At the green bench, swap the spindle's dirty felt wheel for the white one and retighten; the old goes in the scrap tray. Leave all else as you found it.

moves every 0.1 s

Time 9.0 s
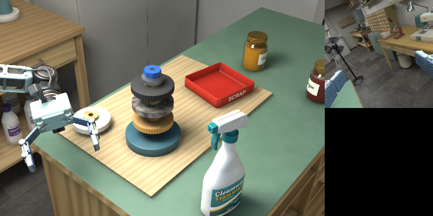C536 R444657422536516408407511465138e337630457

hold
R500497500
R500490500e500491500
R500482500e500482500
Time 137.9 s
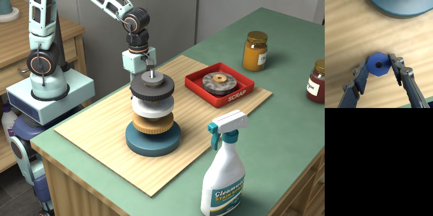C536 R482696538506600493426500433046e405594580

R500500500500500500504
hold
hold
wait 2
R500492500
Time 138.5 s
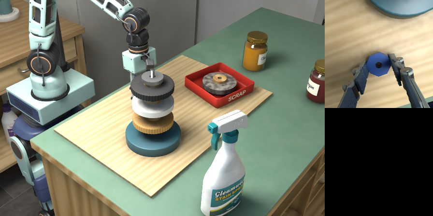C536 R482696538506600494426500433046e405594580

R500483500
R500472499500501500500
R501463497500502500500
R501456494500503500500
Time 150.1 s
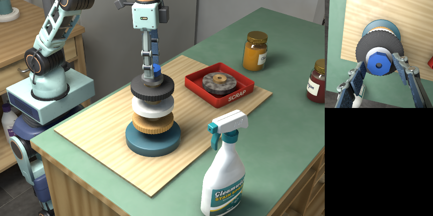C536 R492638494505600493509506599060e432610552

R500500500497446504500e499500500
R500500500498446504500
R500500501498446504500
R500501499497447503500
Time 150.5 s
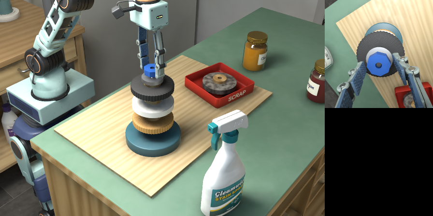C536 R492638494505600494433508574060e431610551

R500500500497446503500
R500499501497446504500
R500500500497447504500
R500500500497447504500
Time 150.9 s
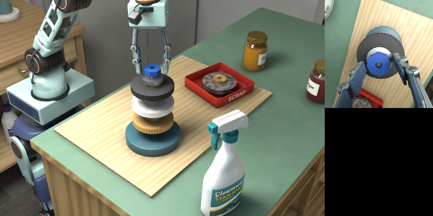C536 R492638494505600493400505500060e430610550

R500500500497447504500
R500500500498451504500
R500500500499469502500
hold
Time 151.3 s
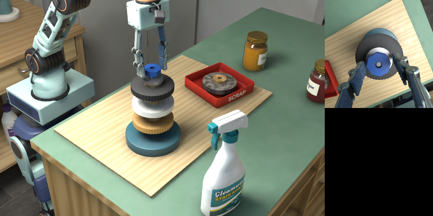C536 R492638494505600494422500438060e429610549

R500500500500498500500
R500500500500500500483
hold
hold
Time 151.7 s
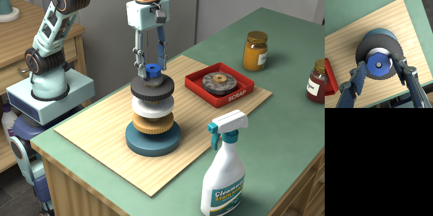C536 R492638494506600494423500437050e429610549

hold
hold
hold
R500500500500504500500
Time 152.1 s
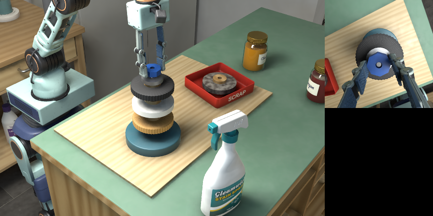C536 R492638494506600494423500437047e429610549

R500500500501523499500
R500500500502543497500
R500500500503552496500
R500500500503553495500
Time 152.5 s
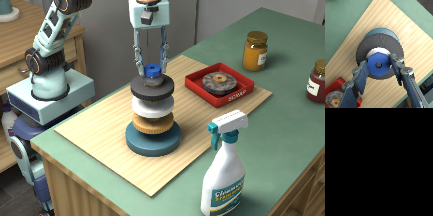C536 R492638494504600493401503486047e430611549

R500500500502554494500
R500499500502554495500e500496509
R500499500502554495500
R500499500502554495500
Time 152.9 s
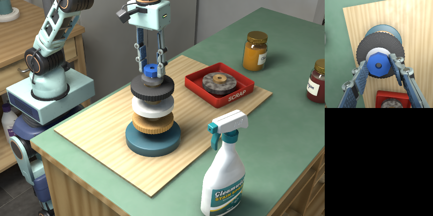C536 R492638494504600494417507555047e431610551

R500499500502554495500
R500499500502554496500
R500499500502554496500
R500499500502554496500
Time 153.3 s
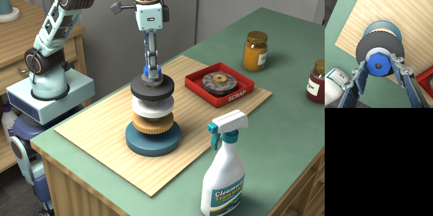C536 R492638494505600493494507600047e432609553

R500499500503554496500
R500498500503554496500
R500498500503553496500
R500498500503554495500
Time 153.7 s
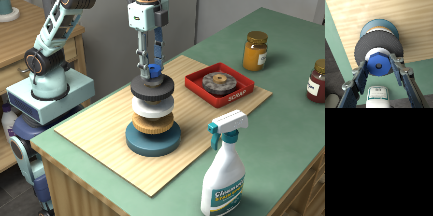C536 R492639494504600493569502572047e433610554

R500498499503553495500
R500498499503553495500
R500499499502555496500
R500499499502554495500e503501505
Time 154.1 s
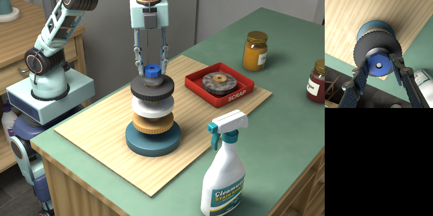C536 R492638494504600493600496499047e435611554

R499499499502554494500
R499499499502553494500
R499499499502554494500
R499499499502555495500
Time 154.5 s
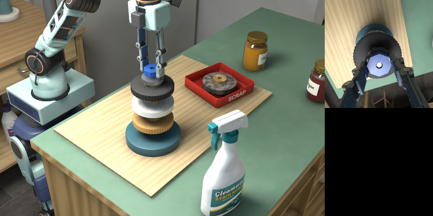C536 R492639494504600494575493434047e437612554

R499499499501554495500
R499499500501555496500
R499499500502555496500
R499499500502553496500
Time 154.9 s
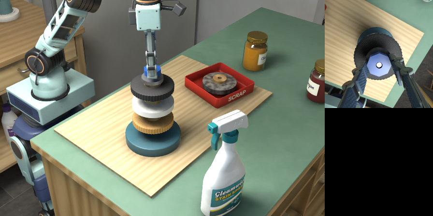C536 R492639494505600494491494401047e437612556

R499499500502554496500
R499499500503550496500
R499499500502531498500
R499499500501510499500
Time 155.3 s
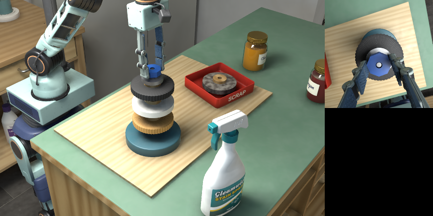C536 R492639494505600493431498428046e438612557

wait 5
R498499500
hold
hold
R498499500500500500513
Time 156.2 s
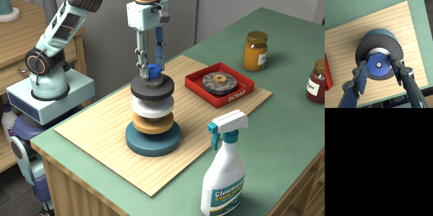C536 R492639494506600493430499429046e438612557

hold
hold
R500500500501500500500
hold
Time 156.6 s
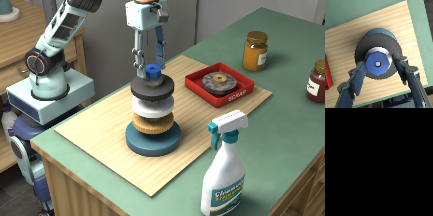C536 R491638494505600493430499429060e438612557

hold
R500500501499488501500
R500500500498466502500
R500500500497451503500e500499499
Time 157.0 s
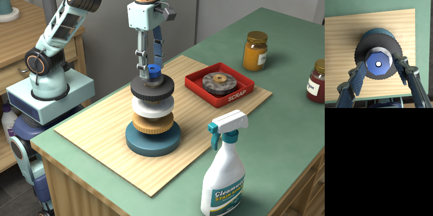C536 R492638494506600493458496410059e438612557

R500500500497447504500
R501500501497446504500
R500499500497446504500
R499499500498446504500
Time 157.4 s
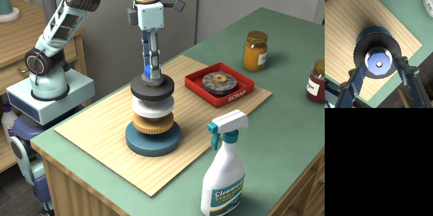C536 R492638494505600493537492407059e437612556

R500500500498447504500
R500500499497446504500
R500500500497447503500
R500500501498446503500
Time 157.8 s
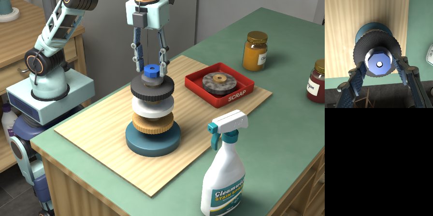C536 R491638494506600493593492465059e435611555

R500500500497445504500
R500500499497447504500
R500500500497447504500
R500500500497446504500
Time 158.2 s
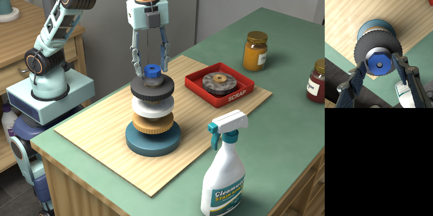C536 R491638494505600493589498545059e433610554

R500500500497446504500
R500500500498447504500
R500500500498447504500
R500501500497447504500
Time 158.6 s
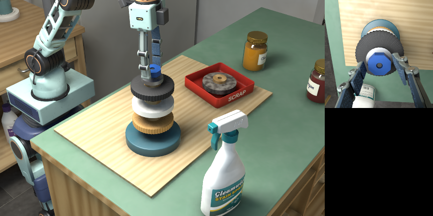C536 R492638494505600494529505596059e432610552

R500500500497445504500e499498501
R500499500497446504500
R501500500498447504500
R500500500498446504500
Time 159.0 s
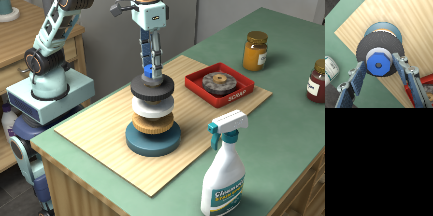C536 R492638494505600494449508586059e431610552

R500500500497446503500
R500500501497447503500
R500500501497446504500
R500500499497447504500
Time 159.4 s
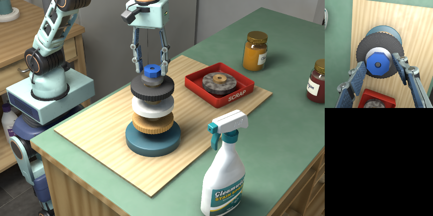C536 R492638494505600493402507521059e430609551

R500501499497446504500
R500500500497446504500
R500500501498446504500
R500500500498458503500
